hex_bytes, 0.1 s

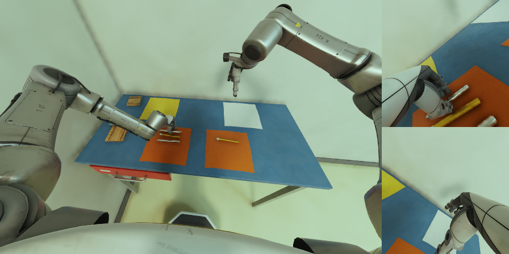R 190 329 519, 0 100 0, 10 0 99, 104, tips 9 -10 133, 25 112 135, 6 113 135, -11 113 131. L -124 640 507, 0 100 -1, -16 -1 -99, 21, tips 15 -32 134, 25 -69 136, 7 -69 135, -12 -69 132. Base. Head 6 50. Camera 793, 0 77 64, 100 0 0

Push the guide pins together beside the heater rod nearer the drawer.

8008008008008008000008008008008008008008008008008008008007FE8017AF800800800CBC800800800800800800800800800800800800800800800800800
